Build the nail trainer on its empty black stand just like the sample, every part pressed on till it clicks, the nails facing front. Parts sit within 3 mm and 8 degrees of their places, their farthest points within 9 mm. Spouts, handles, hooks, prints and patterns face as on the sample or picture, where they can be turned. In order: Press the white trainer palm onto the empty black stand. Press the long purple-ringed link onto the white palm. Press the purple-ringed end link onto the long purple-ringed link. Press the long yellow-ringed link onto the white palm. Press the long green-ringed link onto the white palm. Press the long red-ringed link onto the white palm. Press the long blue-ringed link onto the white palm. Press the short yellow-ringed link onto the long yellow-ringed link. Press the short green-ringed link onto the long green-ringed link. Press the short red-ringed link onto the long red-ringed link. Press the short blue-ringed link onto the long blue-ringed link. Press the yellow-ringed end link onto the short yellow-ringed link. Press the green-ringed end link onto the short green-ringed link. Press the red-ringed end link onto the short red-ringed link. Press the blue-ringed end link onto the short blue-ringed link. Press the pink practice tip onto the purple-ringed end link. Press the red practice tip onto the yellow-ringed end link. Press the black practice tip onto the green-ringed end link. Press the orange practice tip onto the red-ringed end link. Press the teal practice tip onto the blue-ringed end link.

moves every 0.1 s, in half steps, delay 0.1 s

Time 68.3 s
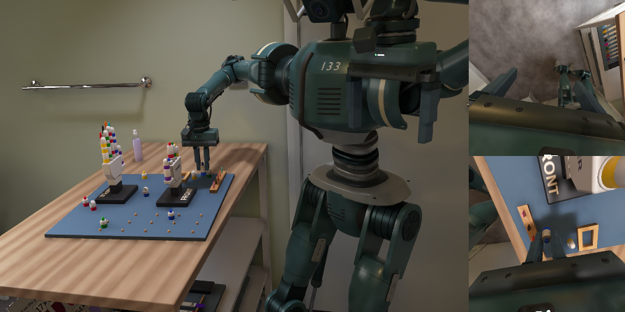C518 R468612583500600500402500517016e500545650 L554542409499600500442499582110e626500426

R479398468e451498479
R474402462e433488465
R469408452
R462412445
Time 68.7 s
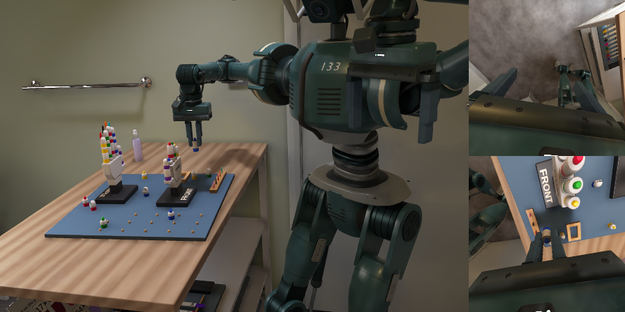C518 R464590576500600500401500517016e491545646 L554542409499600500442499582110e626501426

R458422437
R453434430
R453460430
R457492438
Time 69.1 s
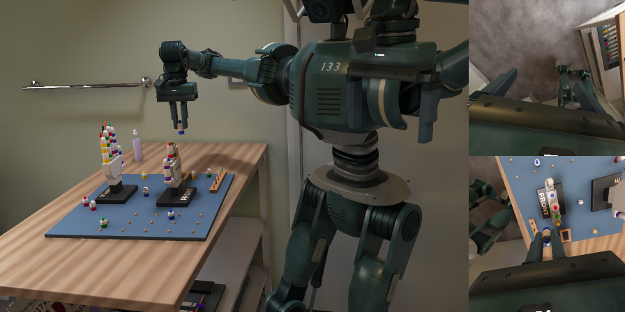C518 R455573563500600501402500517016e474537634 L554542409499600500442499582110e626501426

R466530453
R476558466
R488558483e493502489
R495542493
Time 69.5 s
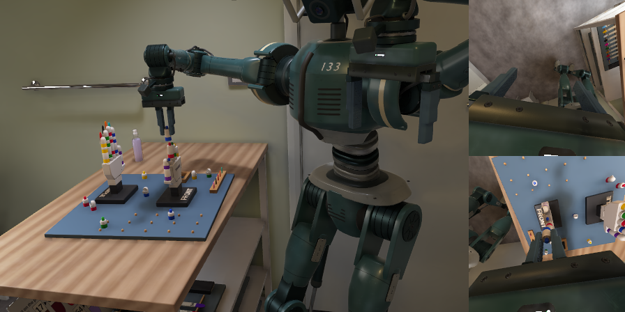C518 R448577553500600501402500517016e466535625 L554542409499600500442499582110e626501426

R498520499
hold
hold
hold
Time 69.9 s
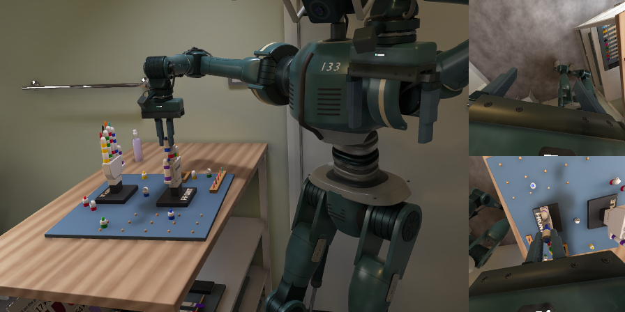C518 R447583552500600500402500517016e466535625 L554542409499600500442499582110e626501426

R502512501
R502522501
R502528501
R500524500
R500524500
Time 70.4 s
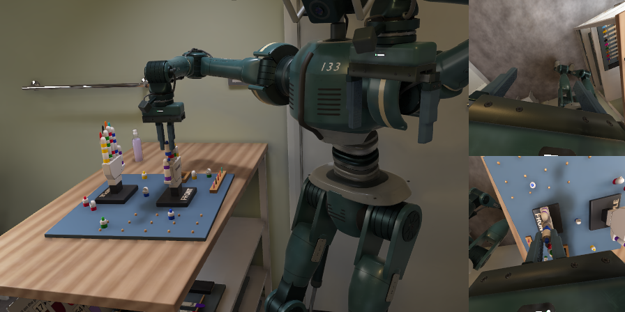C518 R448587552500600500402500517016e466536625 L554542409499600500442499582110e626501426

R500524500
R499520502
R500518500
R500520500
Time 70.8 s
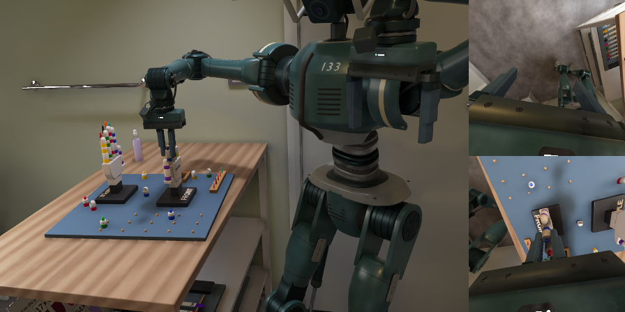C518 R448591552500600500401500517016e466537625 L554542409499600500442499582110e626501426

hold
R499512502
R499506502
R500504500
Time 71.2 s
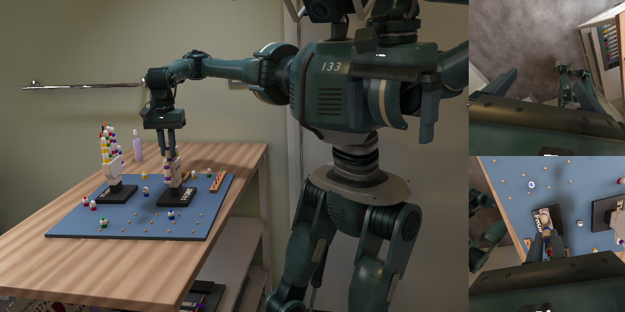C518 R448591552500600500401500517016e466537625 L554542409499600501442499582110e626501426

hold
hold
hold
R500500500
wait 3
R500500500500500500516
hold
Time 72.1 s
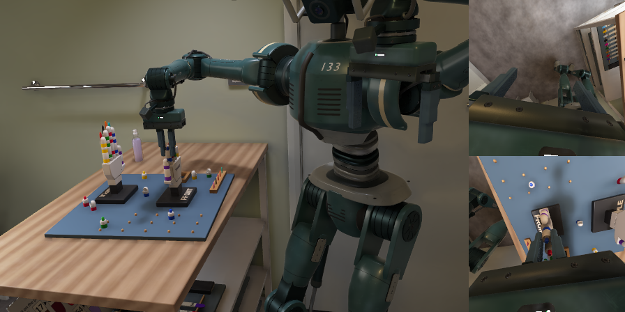C518 R448591552500600500401500517016e466537625 L554542409499600500442499582110e626501426

hold
hold
R500494500
R500480500
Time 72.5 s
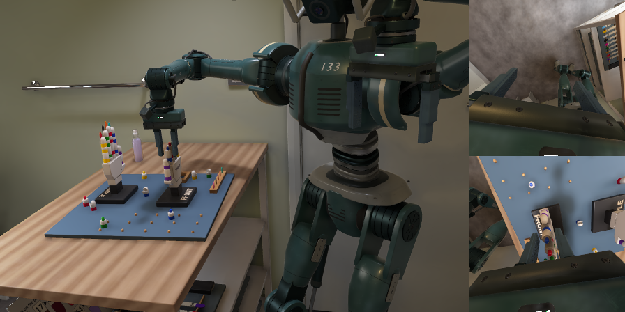C518 R448591552500600500401500517032e466537625 L554542409499600500442499582110e626501426

R498464503
R494444511500498500500
R486440527500494500500
R471458553500488500500
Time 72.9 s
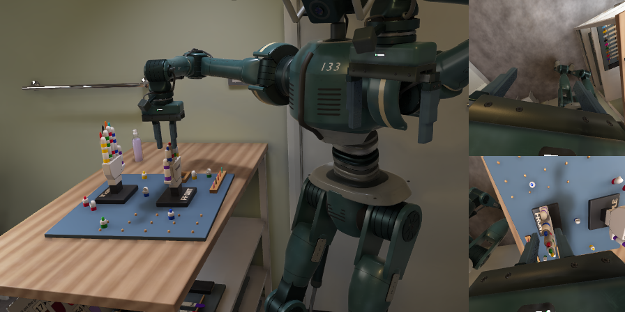C518 R447584553500600500401500517032e467536626 L554542409499600500442499582110e626501426

R457486573500484500500
R450508586500482500500
R449526590500482500500
R449540590500482500500
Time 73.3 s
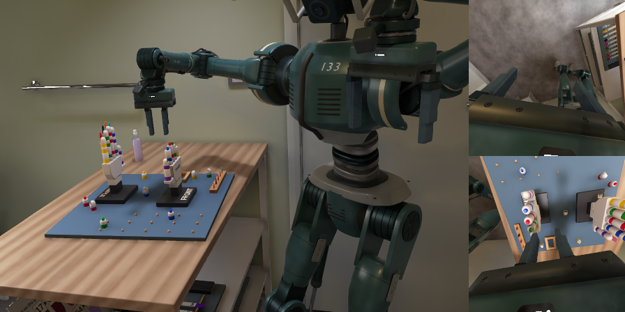C518 R439579567500600500400500506032e473538633 L554542409499600501442499582110e626501426

R450548586502482501500
R452554584502482501500
R452556580500482500500
R455560577500484500500
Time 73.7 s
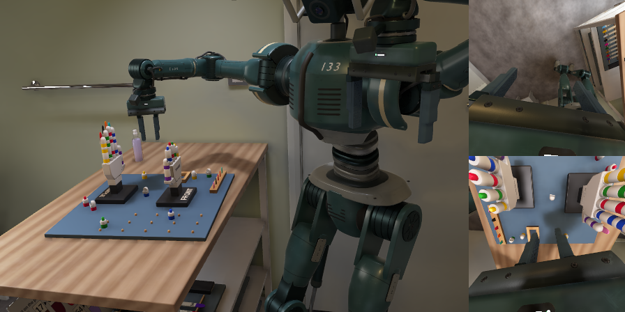C518 R428589585500600500400500493032e481541640 L554542409499600501442499582110e626501426

R457566573502484501500
R459572572502484501500
R463576563502486501500
R469580552500488500500
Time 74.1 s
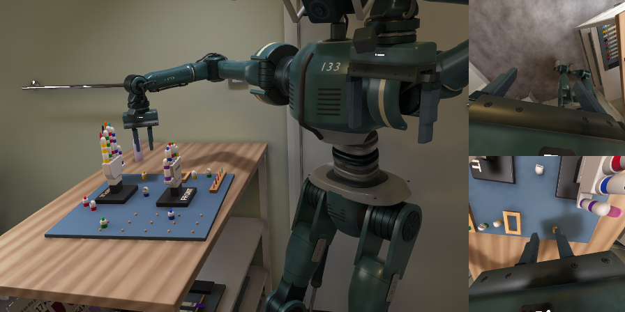C518 R419603602501600500402501481032e483542641 L554542409499600500442499582110e626501426

R477574538499492502500
R487554523
R494532508502498501500
hold
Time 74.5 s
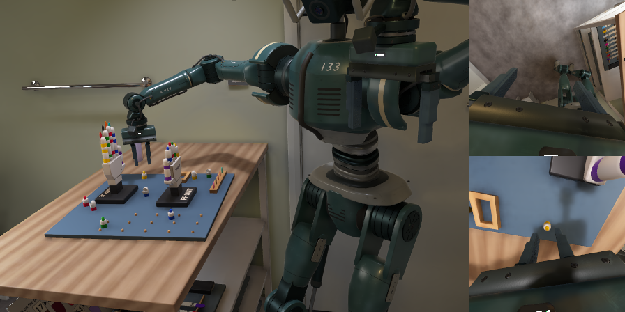C518 R414618610500600500403500475032e481542640 L554542409499600500442499582110e626501426

hold
hold
hold
R500500500
R501506498
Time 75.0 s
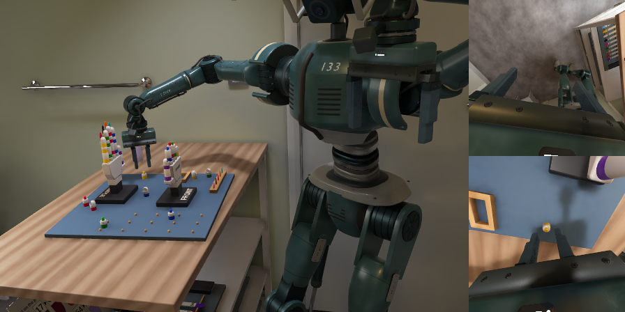C518 R414619610500600500403500475032e480542639 L554542409499600500442499582110e626501426

R501518498
R502530497
R501534498
R500530500499500502500
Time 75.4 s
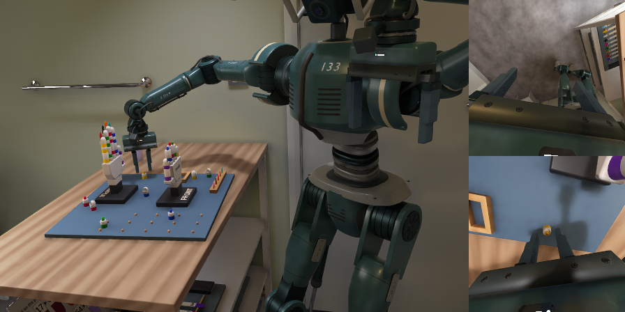C518 R414624610500600500403500475032e479543639 L554542409499600500442499582110e626501426

R500516500
R500504500
hold
hold
R500500500500500500468
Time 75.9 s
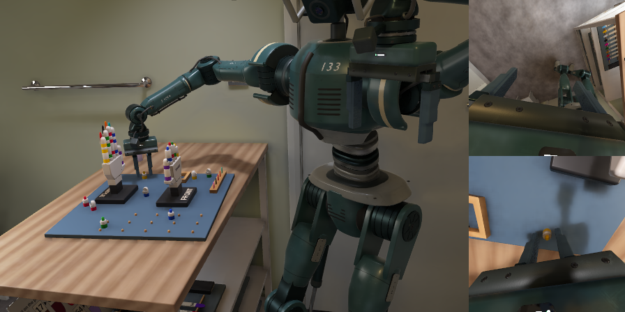C518 R414627610500600500403500475032e479543638 L554542409499600500442499582110e626501426

hold
hold
hold
hold
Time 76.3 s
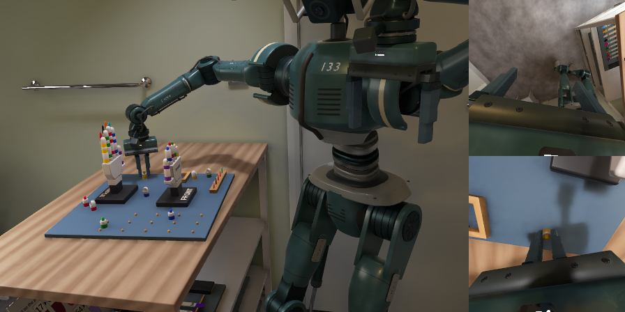C518 R414627610500600500403500475016e479543638 L554542409499600500442499582110e626501426

hold
R500494500
R500476500
R505452494500502500500
R516426480500506500500
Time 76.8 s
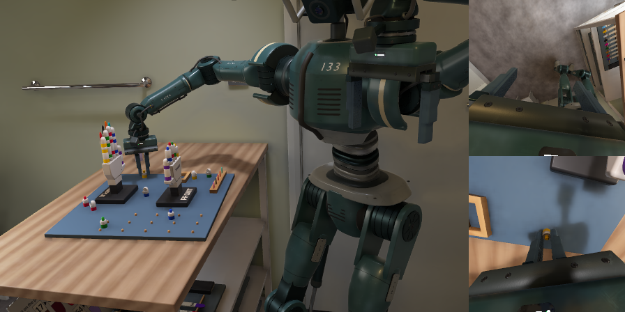C518 R414623610499600500403499475015e480542639 L554542409499600500442499582110e626501426

R530414465498510499500
R543410452500514497500
R550418443501518498500
R555424437501518498500
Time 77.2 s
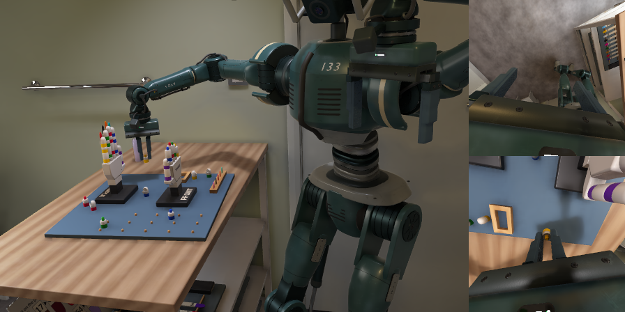C518 R420607603500600499402500481015e484542642 L554542409499600500442499582110e626501426

R558430433498518499500
R559436432498520499500
R561440429498522499500
R564442426501522498500
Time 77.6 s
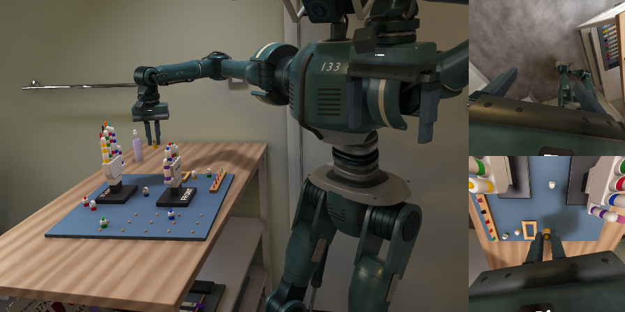C518 R432592590499600500400499495015e486541643 L554542409499600500442499582110e626501426

R564448426500520497500
R561454426498520499500
R552466437498518499500
R534486460500512500500
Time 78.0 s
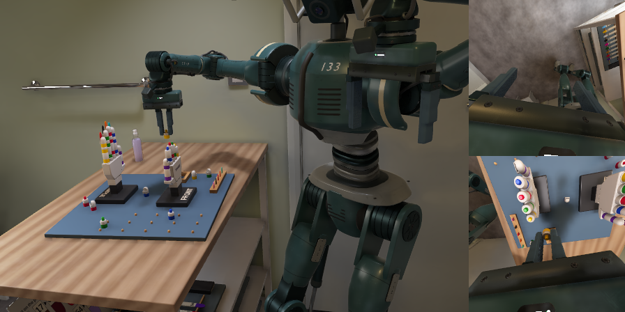C518 R445581574500600500401500511015e480540640 L554542409499600500442499582110e626501426

R519498476
R506502492498502499500
hold
hold
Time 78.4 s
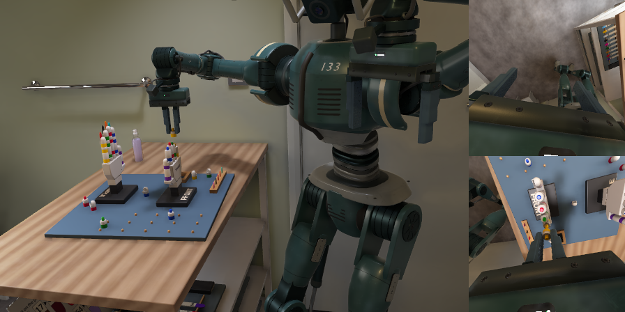C518 R450579568500600500401500516015e477540637 L554542409499600500442499582110e626501426

hold
R500512500503500500500
R500524500
R498528499
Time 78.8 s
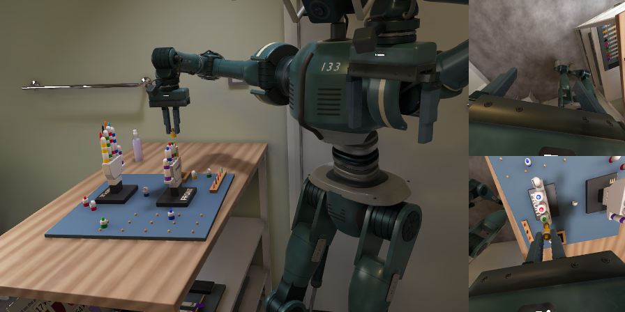C518 R450580568500600500401500517015e477540637 L554542409499600500442499582110e626501426

R500526500
R500524500
R500522500
R500520500
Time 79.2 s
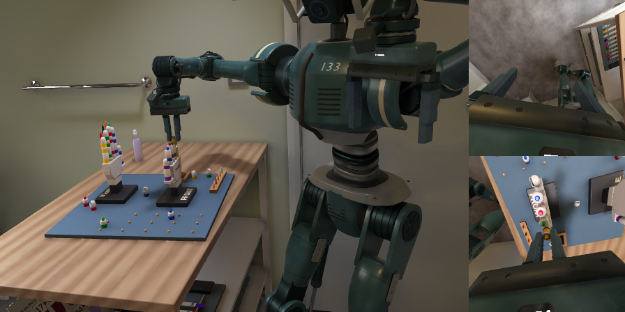C518 R450585568500600500401500516015e478540637 L554542409499600500442499582110e626501426

R500518500
R499520502
hold
R499514502
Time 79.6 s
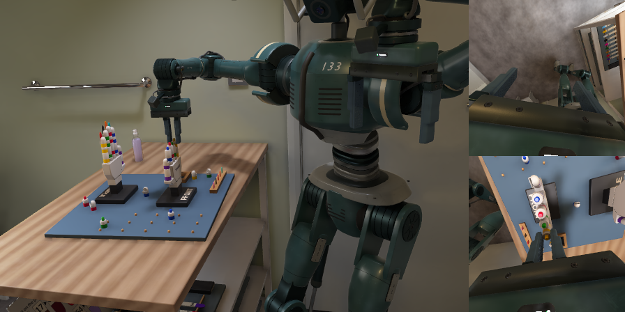C518 R450587568499600500401499517015e478540638 L554542409499600500442499582110e626501426

R500506503
hold
R499504502
hold
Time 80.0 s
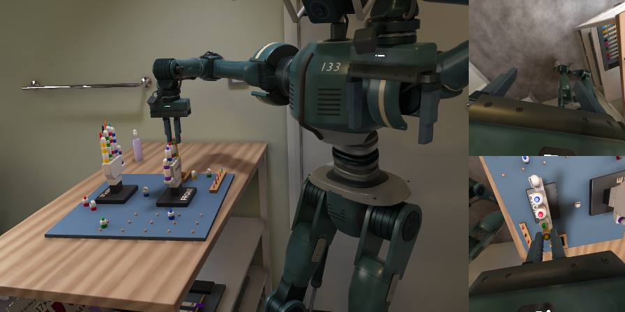C518 R450587568500600500401500516015e478540638 L554542409499600501442499582110e626501426

hold
R500500500500500500500
hold
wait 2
R499500502500500500517
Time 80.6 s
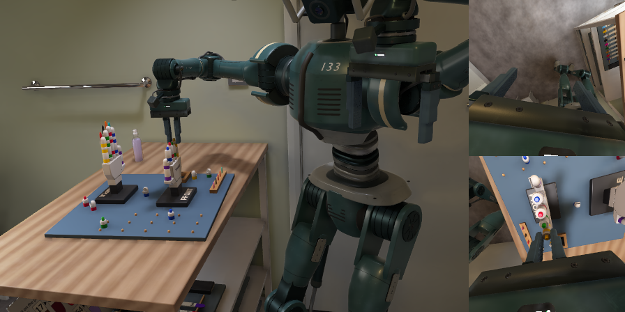C518 R450587568500600500401500516015e478540638 L554542409499600500442499582110e626501426

hold
hold
hold
hold
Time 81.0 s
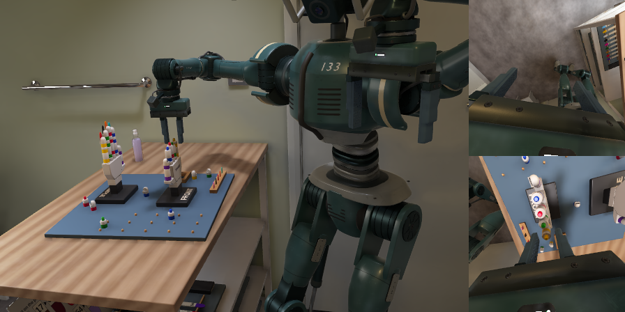C518 R450587568500600500401500516032e478540638 L554542409499600500442499582110e626501426

R500490500
R500476500
R489462489
R474458472
R452468452
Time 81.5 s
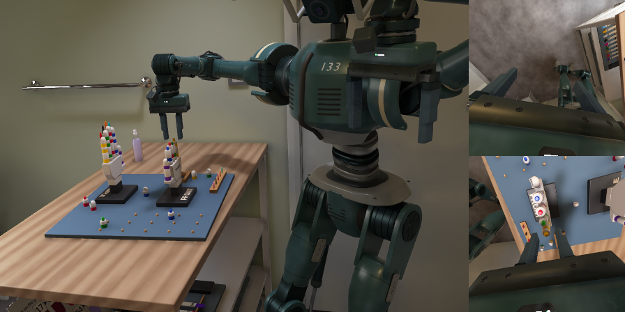C518 R449582567500600500401500517032e477540637 L554542409499600500442499582110e626501426

R436484436
R427498427
R424510425
R427524427
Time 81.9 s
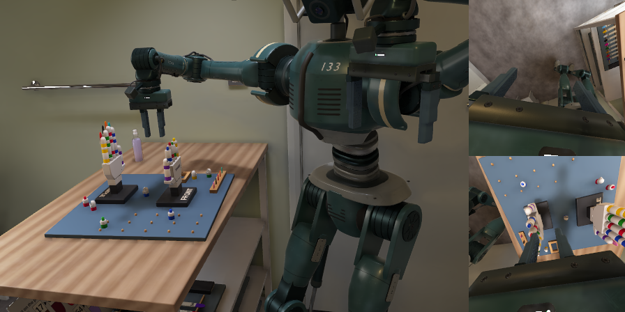C518 R437578555500600500401500517032e464539623 L554542409499600500442499582110e626501426

R428532430e459502422
R428542430e467502423
R431550433
R433558437
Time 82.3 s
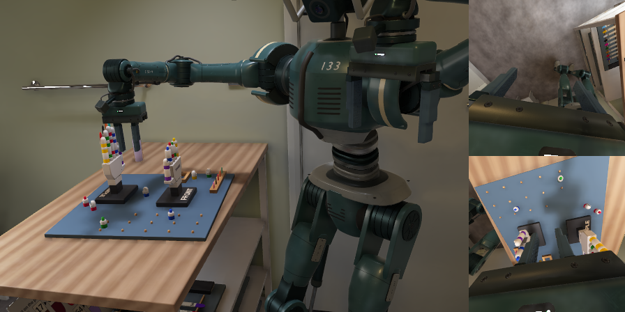C518 R422584540501600500401501517032e455540606 L554542409499600500442499582110e626500426

R439566442
R444578448
R452586454
R463592466
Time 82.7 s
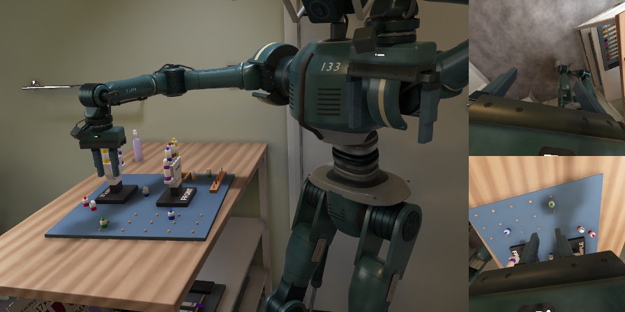C518 R409597527501600500401501517032e451544589 L554542409499600500442499582110e626501426

R473592476
R483576489
R492552497
R498526499
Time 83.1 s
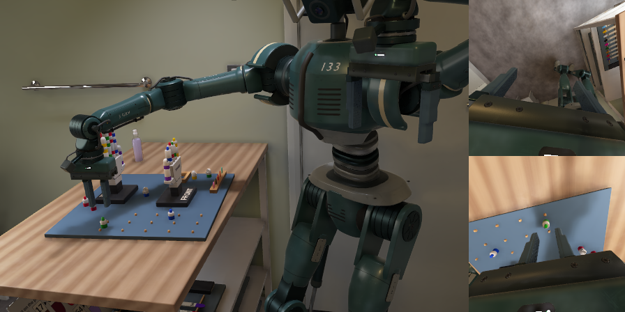C518 R403615521500600500401500517032e451552579 L554542409499600500442499582110e626501426

R500510500
hold
hold
R503514500
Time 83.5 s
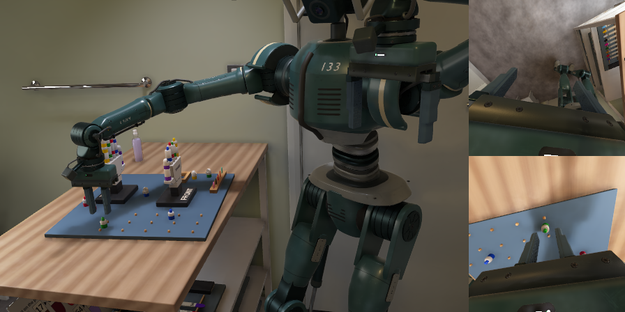C518 R403619521500600500401500516032e451553578 L554542409499600500442499582110e626501426

R506530499500502500500
R504540498
R501536498
R500522500
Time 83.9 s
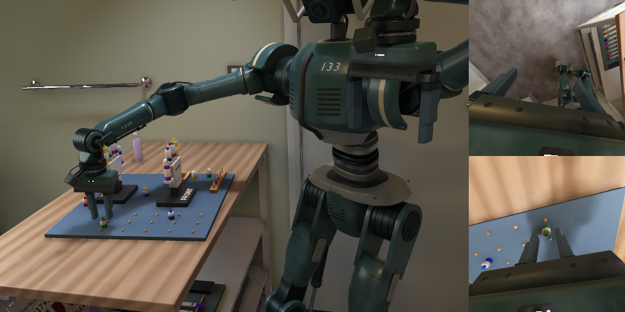C518 R403624521500600500402500517032e451555578 L554542409499600500442499582110e626501426

R500508500
hold
hold
R500500500500500500468
